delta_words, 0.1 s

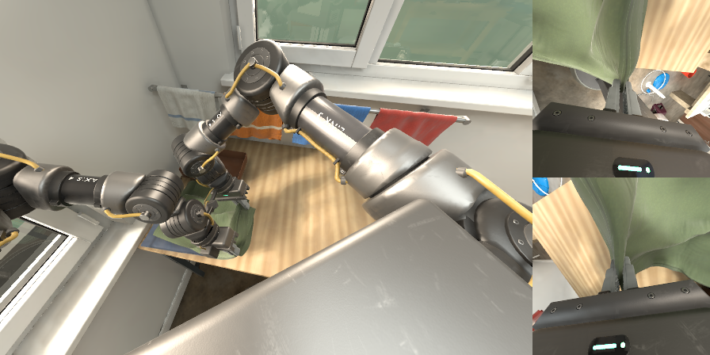R -78 567 305, 40 91 -8, -90 40 18, 8. L -97 557 149, 40 91 -8, 90 -41 -17, 8. Base. Head -25 53. Camera 724, 0 79 61, 100 0 0

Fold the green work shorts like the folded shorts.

R right 11 down 24 tipaway 0 close 2 L right 14 down 26 near 1 tipaway 0 close 1 B500500500
